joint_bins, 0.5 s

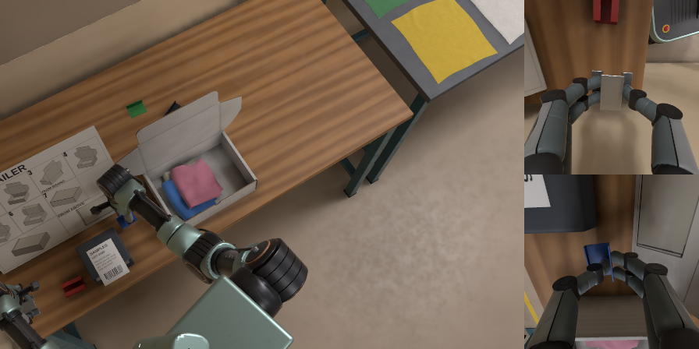R joints 25 -4 65 0 -89 16, 557 -187 862, 2 7 -100, 97 -25 0, 0, tips 0 -8 145, 12 6 146, -12 7 146. L joints 25 -6 71 -2 -96 -17, 545 173 889, -2 -6 -100, -95 33 0, 23, tips 0 20 145, 12 -20 146, -12 -20 146. Torso joints 851. Base. Camera -16 -3 2476, 21 -32 -93, -75 -66 6

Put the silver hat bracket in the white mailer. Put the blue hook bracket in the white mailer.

129 128 147 130 106 107 0 128 128 128 128 128 128 128 128 128 126 131 150 130 113 186 16 128 128 128 128 128 128 128 128 128 128 128 128 128
